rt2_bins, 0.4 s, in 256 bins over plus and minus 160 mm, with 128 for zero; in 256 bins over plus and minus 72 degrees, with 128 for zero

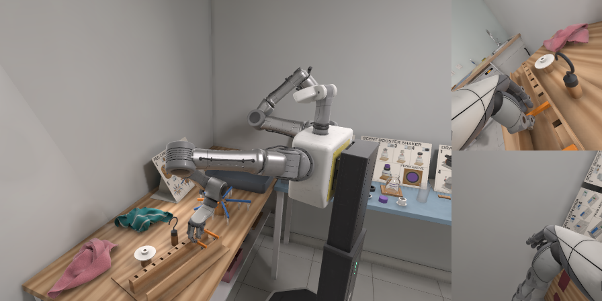R 440 -541 654, 95 -30 8, -24 -88 -42, 104, tips 9 -10 133, 25 112 135, 7 113 135, -11 113 131. L 396 409 92, 0 7 -100, -1 -100 -7, 14, tips 16 -35 134, 26 -66 135, 7 -66 135, -11 -43 71. Base. Camera -325 1138 893, 57 -74 -36, -79 -61 0

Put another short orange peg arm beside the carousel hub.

0 128 128 128 128 128 128 0 128 128 128 128 128 128 128 128 128 128 128 128 128 129 119 128 128 128 239 128 125 127 128 130 128 128 130 127 128 128 127 128 128 128
